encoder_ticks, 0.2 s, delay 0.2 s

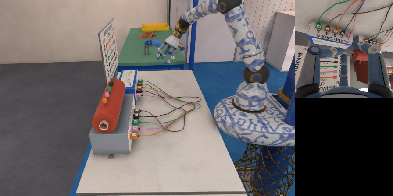R joints 24 24 -36 97 54 67 -164, 479 -299 1080, 54 22 -81, 3 96 28, 28, tips 0 -11 133, 28 16 147, -20 12 147. Torso joints 540. Base. Camera 539 879 1500, 3 -86 -50, -100 -1 -4
2315,2319,1641,3156,2665,2807,180,28,0,-11,133,28,16,147,-20,12,147,540,0,0,2048

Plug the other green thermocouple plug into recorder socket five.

2317,2318,1642,3154,2665,2813,179,28,0,-11,133,27,16,147,-20,12,147,540,0,0,2048
